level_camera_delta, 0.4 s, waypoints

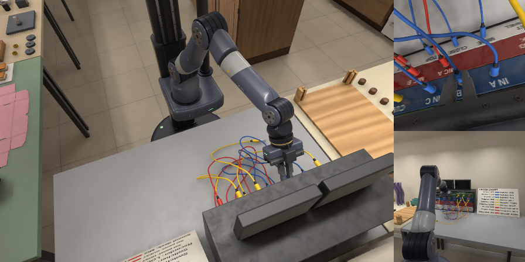R 240 733 324, 19 82 -54, 94 0 33, 12. Base. Camera 886, -5 82 58, 100 6 0

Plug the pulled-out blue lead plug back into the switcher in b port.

R506499485499500500488 B500500500
